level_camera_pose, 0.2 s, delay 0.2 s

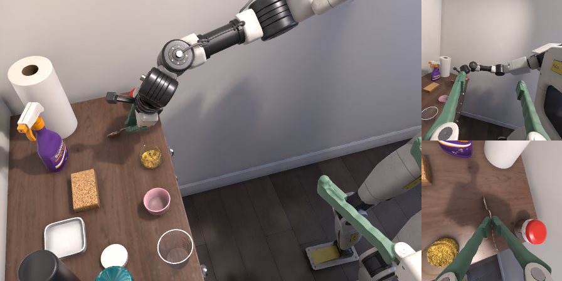R -235 869 697, -44 87 22, -19 -33 92, 1. L 213 422 266, -32 7 94, 93 -15 33, 124. Camera 905, 0 80 60, 100 0 0
R441717424456587522481467592001 L553605317468507594593485533124

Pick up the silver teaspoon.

R441718424459580544502453588000 L553605316
